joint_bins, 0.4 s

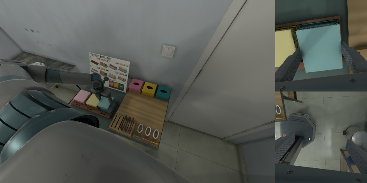R joints 105 69 -70 139 -60 107 -104, 352 -329 551, 0 0 -100, 0 -100 0, 128. L joints 13 78 -53 116 59 -62 52, 354 486 98, 0 0 -100, 19 -98 0, 92. Torso joints 922. Base. Camera 116 38 838, 50 30 -81, 52 -86 0

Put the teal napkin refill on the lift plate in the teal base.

128 128 128 128 128 128 128 255 124 117 125 114 119 134 125 180 128 128 128 128
